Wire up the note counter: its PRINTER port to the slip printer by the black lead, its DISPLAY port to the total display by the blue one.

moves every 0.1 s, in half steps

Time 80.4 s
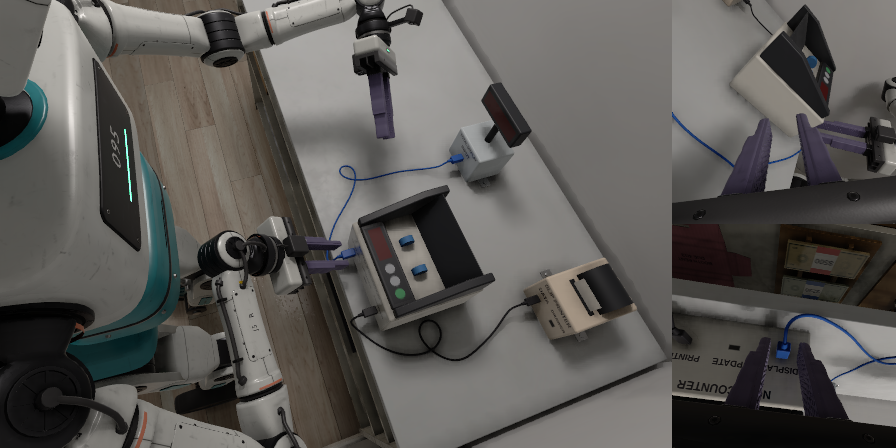C566 R515686317571566525467500594032e490652229 L536659369517548414456426450036e454639408

R461444517 L500470500
R468446547500500500522 L499468502500500500513
R478458571 L499468502
R483468585497502501536e503502609 L500470500500500500510
R484470587e499494607 L500470500
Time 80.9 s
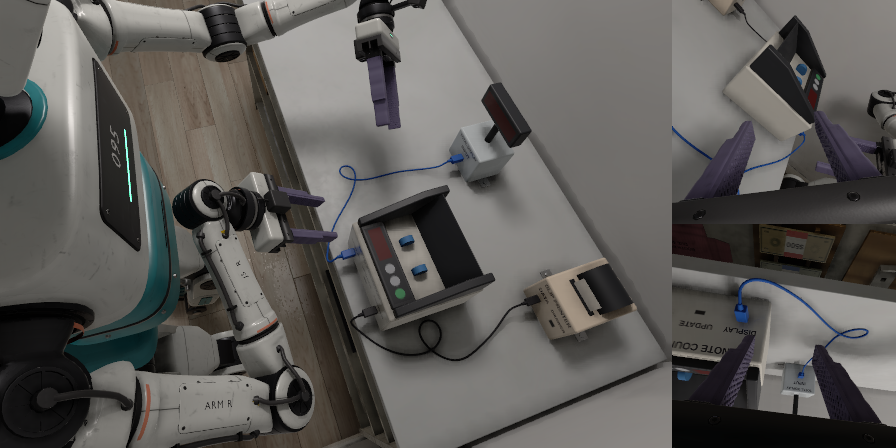C566 R508674333571567524467500595068e491654250 L536650369517549414456426449070e454637409

R487472577500500500508e495492588 L500474500500500500505
R489480559e493492563 L500480500
R492486536 L501486498
R497494516
hold
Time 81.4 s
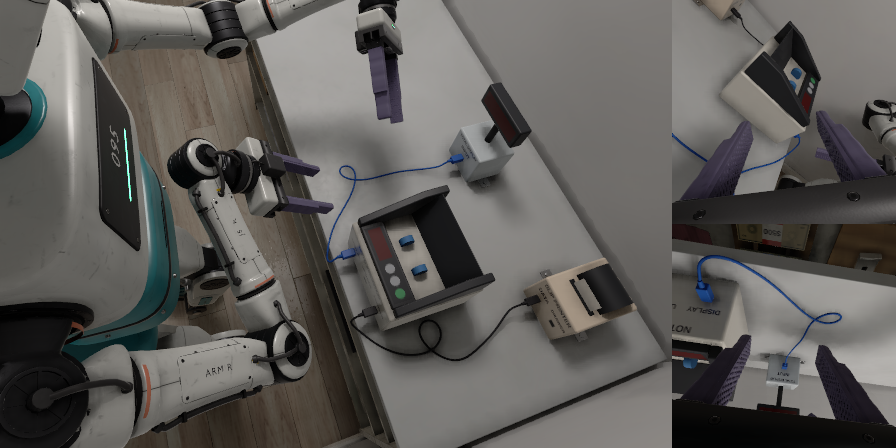C566 R505670345570567524467500595076e489653266 L536646369517549414456426449075e455635409

hold
L500500500
hold
hold
hold
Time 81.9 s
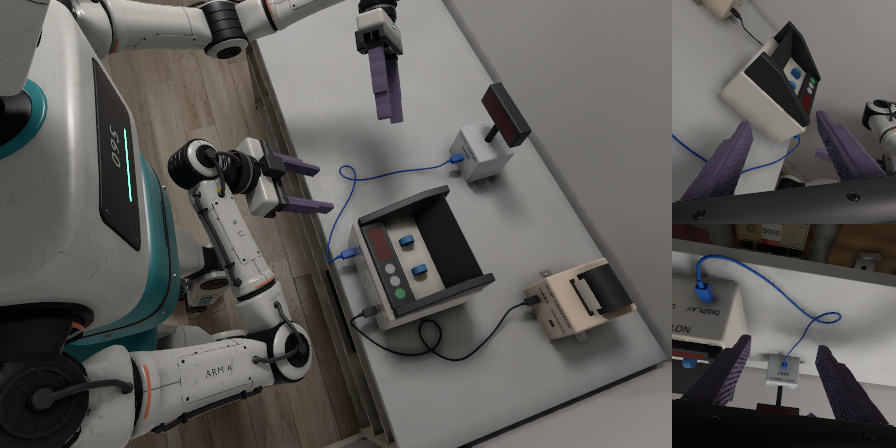C566 R506670345570567524467500594076e489653266 L536646369517549414456426449075e455635409

hold
hold
hold
hold
hold
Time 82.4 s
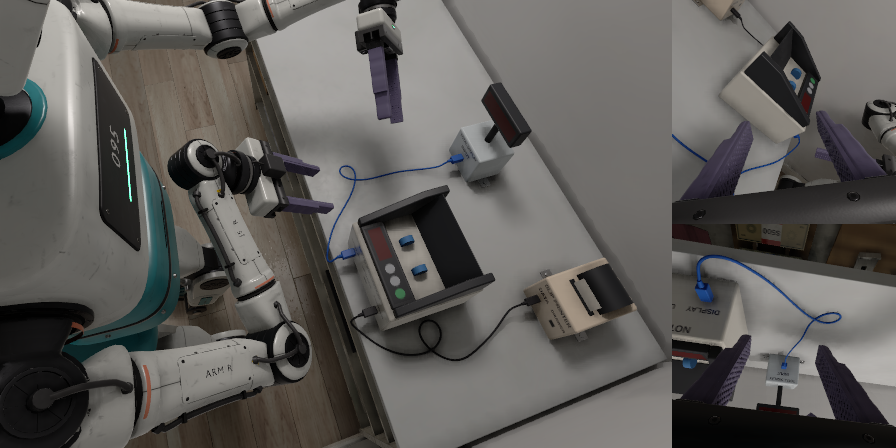C566 R506670345570567524467500594076e489653266 L536646369517549414456426449075e455635409

done
